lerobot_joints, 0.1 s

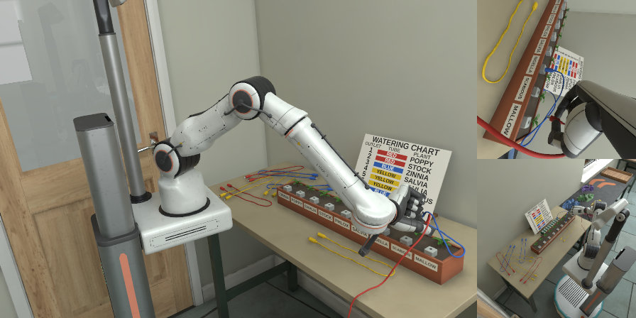R joints 58 52 85 -73 -78 1, 637 -472 954, 81 -31 -50, 40 91 7, 0, tips 24 53 155, 26 80 156, 9 64 89, -14 61 79, -31 60 73. Torso joints 589. Base. Camera -225 -1194 1558, 36 87 -33, 91 -41 -10
{"j1.pos": 57.9, "j2.pos": 51.5, "j3.pos": 85.4, "j4.pos": -73.1, "j5.pos": -77.9, "j6.pos": 1.2, "grip.pos": 0, "thumb_x.pos": 24.3, "thumb_y.pos": 53.4, "thumb_z.pos": 154.6, "index_x.pos": 25.8, "index_y.pos": 80.1, "index_z.pos": 156.5, "middle_x.pos": 9.5, "middle_y.pos": 63.6, "middle_z.pos": 89.2, "ring_x.pos": -14.1, "ring_y.pos": 61.0, "ring_z.pos": 79.4, "little_x.pos": -31.4, "little_y.pos": 59.6, "little_z.pos": 72.6, "t1.pos": 588.7, "forward.pos": 0.0, "left.pos": 0.0, "turn_left.pos": 0.0}

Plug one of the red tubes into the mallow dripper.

{"j1.pos": 57.7, "j2.pos": 55.7, "j3.pos": 77.1, "j4.pos": -80.7, "j5.pos": -77.6, "j6.pos": 5.8, "grip.pos": 0, "thumb_x.pos": 26.4, "thumb_y.pos": 71.2, "thumb_z.pos": 145.3, "index_x.pos": 29.0, "index_y.pos": 63.2, "index_z.pos": 146.9, "middle_x.pos": 9.5, "middle_y.pos": 63.7, "middle_z.pos": 89.2, "ring_x.pos": -14.6, "ring_y.pos": 60.7, "ring_z.pos": 79.1, "little_x.pos": -30.9, "little_y.pos": 59.5, "little_z.pos": 72.7, "t1.pos": 588.9, "forward.pos": 0.1, "left.pos": -0.2, "turn_left.pos": 0.0}
